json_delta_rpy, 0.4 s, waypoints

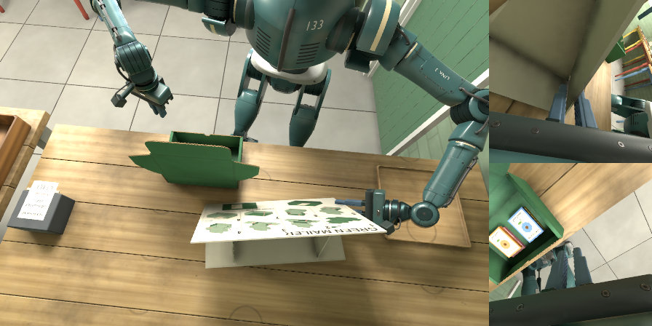R 375 -305 172, 0 0 -100, -17 -98 0, 12. L 447 293 70, 4 -87 -50, -80 -33 50, 14. Base. Camera 730 74 829, -39 -12 -91, -32 95 2

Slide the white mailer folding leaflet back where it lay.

{"right": {"position": {"x": 0.2, "y": -0.2, "z": -0.2}}, "left": {"position": {"x": -0.1, "y": -0.2, "z": 0.3}, "rotation": {"roll": 0.2, "pitch": 0.4, "yaw": 0.0}, "grip": 0.06}}
